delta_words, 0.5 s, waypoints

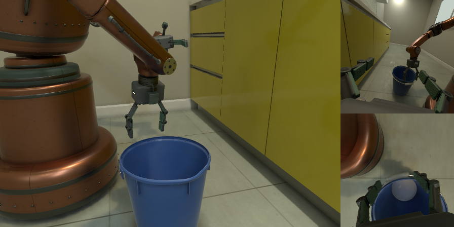R -93 317 765, -10 98 18, 88 0 47, 106. L 0 48 1068, 23 11 -97, -97 11 -22, 138. Camera 612, -1 32 95, 100 3 0

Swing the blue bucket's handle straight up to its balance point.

R left 3 down 44 away 9 tipaway 0 L right 0
